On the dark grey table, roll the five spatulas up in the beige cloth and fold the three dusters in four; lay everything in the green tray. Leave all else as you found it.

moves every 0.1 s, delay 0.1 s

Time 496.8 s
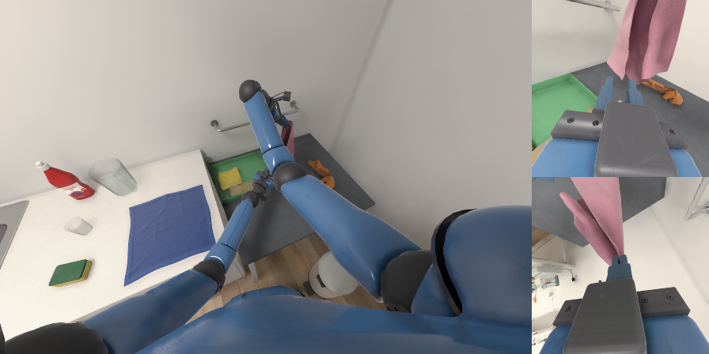C552 R524616414561574527484478596002e519602330 L512667399546510588589500453026e459646273 E490552

hold
hold
hold
hold
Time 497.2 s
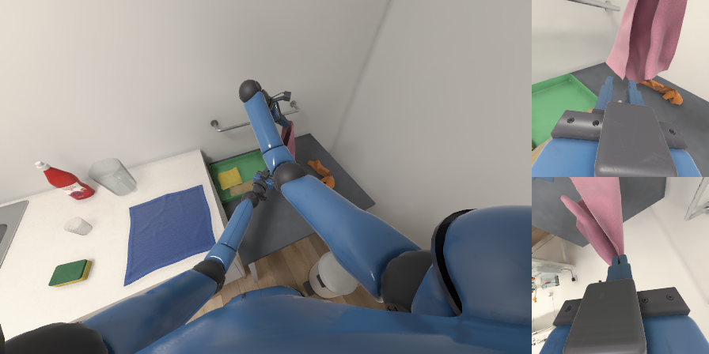C552 R524616414561574527484478596002e519602330 L512667399546510588589500453026e459646273 E490552

hold
hold
hold
L502499502
L504499506
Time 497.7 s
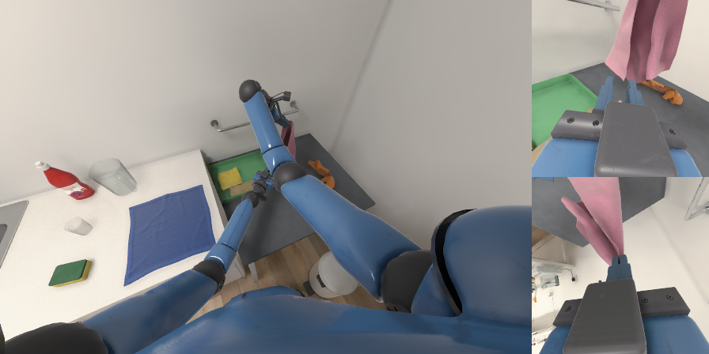C552 R524616414561574527484478596002e519602330 L512667399546510588589500453026e459646273 E490552

L507500510
L509500513
L510500514
L509500513
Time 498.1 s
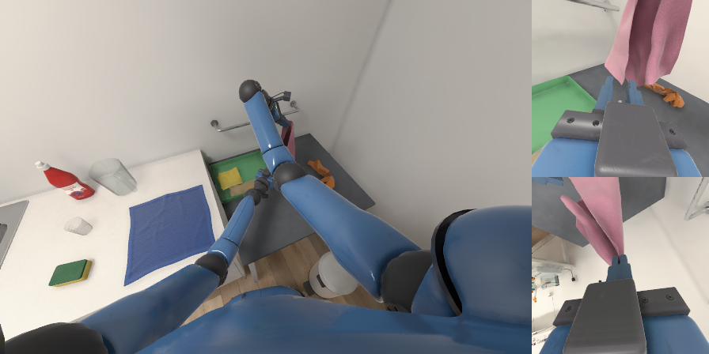C552 R524616414561574527484478596002e519602330 L515667403546510588589500453026e461643278 E490552

L507500510
L505500507
L503500504
hold
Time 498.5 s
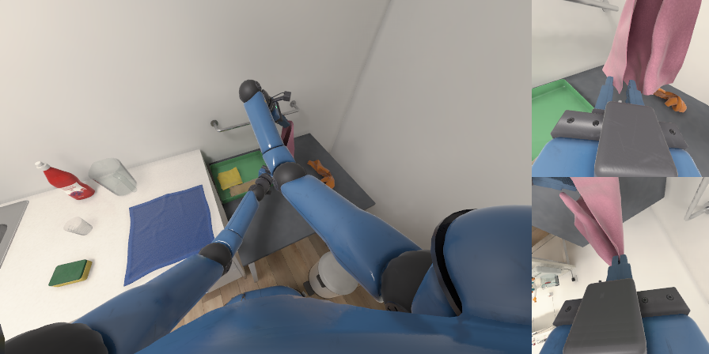C552 R524616414561574527484478596002e518602330 L518667407546511588589500453026e464639284 E490552

hold
hold
L500500499500500500496
hold
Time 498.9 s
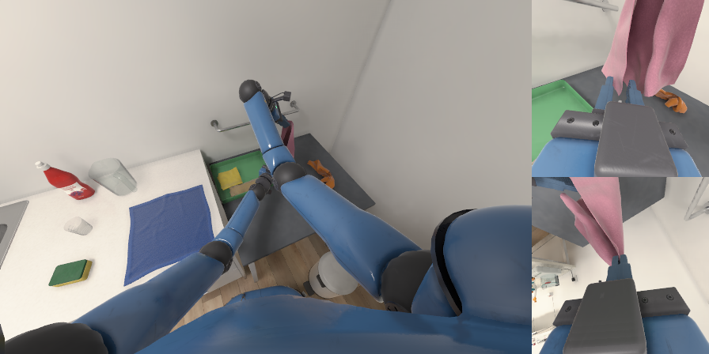C552 R524616414561574527484478596002e519602330 L519667408546510588589500453026e464638284 E490552

hold
hold
L500500500500500500496
hold
